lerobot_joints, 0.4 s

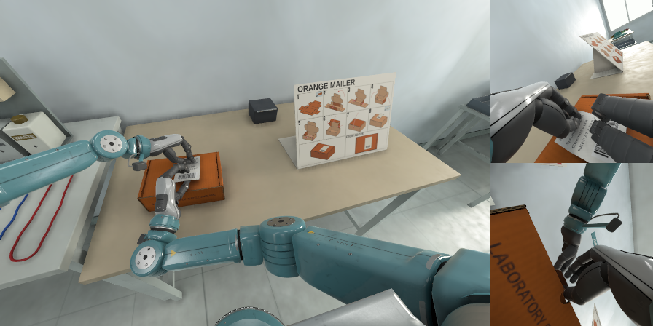R joints 50 -17 -88 65 -59 -103 75, 526 73 103, 78 -48 -41, 50 9 86, 17, tips 16 31 124, 21 62 125, 4 62 126. L joints 88 35 -95 80 117 -26 -20, 601 57 96, -3 -42 -91, -68 67 -29, 0, tips 15 -41 122, 22 -51 126, 3 -47 122. Torso joints 260. Base. Head -14 47. Camera 163 -20 514, 66 -17 -73, -25 -97 0
{"right_j1.pos": 50.4, "right_j2.pos": -16.5, "right_j3.pos": -88.1, "right_j4.pos": 64.5, "right_j5.pos": -59.5, "right_j6.pos": -103.0, "right_j7.pos": 74.8, "right_grip.pos": 17, "right_thumb_x.pos": 15.5, "right_thumb_y.pos": 30.6, "right_thumb_z.pos": 123.7, "right_index_x.pos": 21.3, "right_index_y.pos": 62.2, "right_index_z.pos": 125.0, "right_middle_x.pos": 4.3, "right_middle_y.pos": 62.4, "right_middle_z.pos": 125.7, "left_j1.pos": 87.9, "left_j2.pos": 35.3, "left_j3.pos": -94.6, "left_j4.pos": 79.5, "left_j5.pos": 116.8, "left_j6.pos": -25.5, "left_j7.pos": -19.6, "left_grip.pos": 0, "left_thumb_x.pos": 14.6, "left_thumb_y.pos": -41.3, "left_thumb_z.pos": 121.6, "left_index_x.pos": 22.5, "left_index_y.pos": -50.7, "left_index_z.pos": 125.8, "left_middle_x.pos": 3.4, "left_middle_y.pos": -46.8, "left_middle_z.pos": 122.2, "t1.pos": 260.0, "forward.pos": 0.0, "left.pos": 0.0, "turn_left.pos": 0.0, "pan.pos": -14.2, "tilt.pos": 47.0}

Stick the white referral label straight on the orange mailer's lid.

{"right_j1.pos": 48.0, "right_j2.pos": -14.4, "right_j3.pos": -88.7, "right_j4.pos": 72.6, "right_j5.pos": -60.9, "right_j6.pos": -105.9, "right_j7.pos": 71.2, "right_grip.pos": 23, "right_thumb_x.pos": 13.2, "right_thumb_y.pos": 24.9, "right_thumb_z.pos": 124.5, "right_index_x.pos": 21.2, "right_index_y.pos": 62.2, "right_index_z.pos": 125.0, "right_middle_x.pos": 4.3, "right_middle_y.pos": 62.3, "right_middle_z.pos": 125.7, "left_j1.pos": 87.0, "left_j2.pos": 35.1, "left_j3.pos": -94.4, "left_j4.pos": 78.7, "left_j5.pos": 117.2, "left_j6.pos": -26.0, "left_j7.pos": -20.5, "left_grip.pos": 0, "left_thumb_x.pos": 13.7, "left_thumb_y.pos": -41.8, "left_thumb_z.pos": 121.7, "left_index_x.pos": 22.4, "left_index_y.pos": -49.6, "left_index_z.pos": 125.8, "left_middle_x.pos": 2.8, "left_middle_y.pos": -51.5, "left_middle_z.pos": 126.0, "t1.pos": 259.4, "forward.pos": 0.2, "left.pos": 0.0, "turn_left.pos": 0.0, "pan.pos": -14.4, "tilt.pos": 46.9}
